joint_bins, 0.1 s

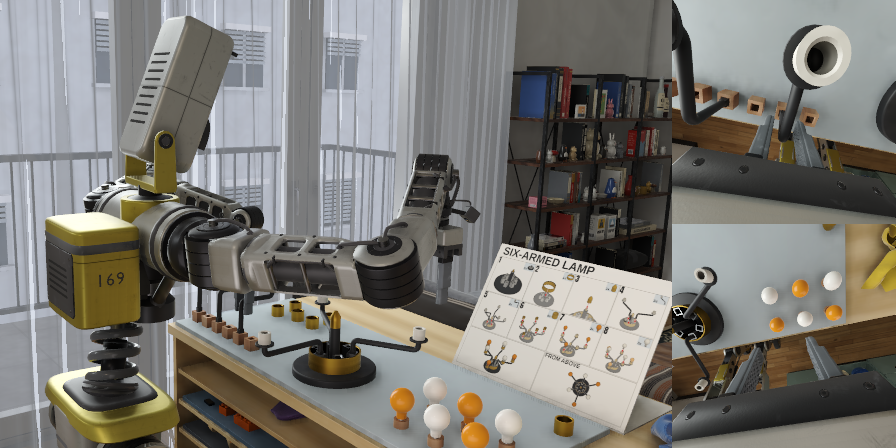R joints 97 70 -73 106 99 -112 36, 390 -350 267, 0 0 -100, 3 -100 0, 60. L joints 98 56 -107 121 -90 79 -114, 361 210 97, -4 0 -100, 2 -100 0, 28. Torso joints 443. Base. Camera -500 -1215 613, 61 77 -18, 79 -62 3

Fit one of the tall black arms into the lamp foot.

128 128 128 128 128 128 128 140 128 128 128 128 128 128 128 65 128 128 128 128
